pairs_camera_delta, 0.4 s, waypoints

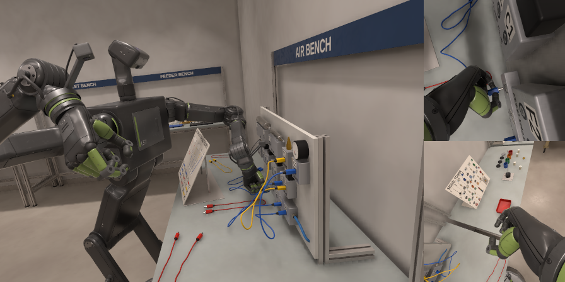R -148 43 458, 70 54 46, 11 55 -83, 14, tips 17 26 106, 17 67 108, 7 43 75, -10 40 66, -21 39 60. L 228 214 1029, 59 77 -24, 6 -34 -94, 2, tips 18 -34 106, 18 -57 109, 7 -45 65, -10 -42 58, -22 -41 53. Base. Camera 554, -11 -96 -25

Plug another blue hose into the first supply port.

R: position x=+0 y=+0 z=+0 grip=-1 thumb thumb_x=+0 thumb_y=+0 thumb_z=+0 index index_x=+0 index_y=+0 index_z=+0 middle middle_x=+0 middle_y=+0 middle_z=+0 ring ring_x=+0 ring_y=+0 ring_z=+0 little little_x=+0 little_y=+0 little_z=+0 | L: position x=+7 y=+0 z=+0 rotation rx=-0.4 ry=+0.1 rz=+0.0 grip=-2 thumb thumb_x=+1 thumb_y=-4 thumb_z=-2 index index_x=+1 index_y=+6 index_z=-3 middle middle_x=+0 middle_y=+0 middle_z=+0 ring ring_x=+0 ring_y=+0 ring_z=-1 little little_x=+1 little_y=+0 little_z=-1 | base forward=+0 left=+0 turn_left=+0.0
